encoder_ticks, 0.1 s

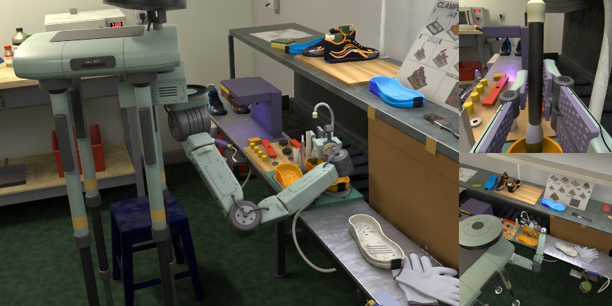R joints 67 47 -75 104 -46 71 -69, 672 124 152, -7 100 4, 100 7 -1, 15. Torso joints 611. Base. Camera 203 -1673 859, 8 92 -38, 99 -11 -5
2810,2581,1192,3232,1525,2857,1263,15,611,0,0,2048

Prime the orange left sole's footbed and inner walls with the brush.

2809,2568,1208,3215,1521,2853,1225,0,611,0,0,2048
